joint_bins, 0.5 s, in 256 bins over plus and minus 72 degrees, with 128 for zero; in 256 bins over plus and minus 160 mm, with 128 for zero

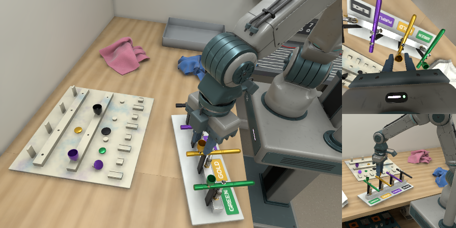R joints -71 20 -30 110 12 53 174, 372 323 939, 0 -1 -100, -66 75 -1, 30. Torso joints 453. Base. Camera 442 654 1341, 3 -72 -70, -99 -13 9

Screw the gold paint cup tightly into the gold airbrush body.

132 128 132 127 126 129 111 70 128 128 128 128
